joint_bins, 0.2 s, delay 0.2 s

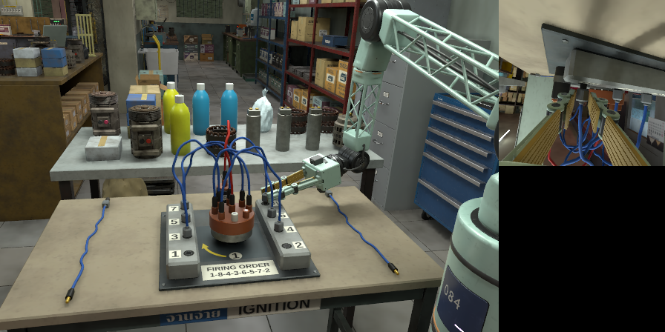R joints 87 70 105 76 78 5, 382 -620 99, 93 27 -24, -27 96 0, 29. Torso joints 239. Base. Camera 675 586 655, -17 -92 -35, -99 17 3

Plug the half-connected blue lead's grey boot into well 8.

128 130 127 128 127 127 0 128 128 128 128
